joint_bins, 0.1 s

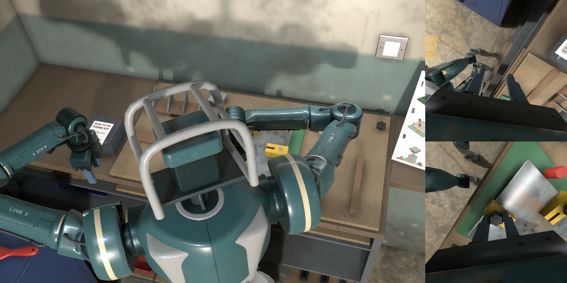R joints 74 46 -82 124 -101 93 -34, 358 -151 101, 0 0 -100, 93 36 0, 29. L joints 130 63 -122 123 -73 85 128, 366 265 221, 0 0 -100, 96 -27 0, 48. Torso joints 484. Base. Camera -535 24 1280, 65 -8 -76, -22 -97 -9

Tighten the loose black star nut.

125 128 131 128 127 129 169 45 128 128 128 128 128 128 128 111 128 128 128 128
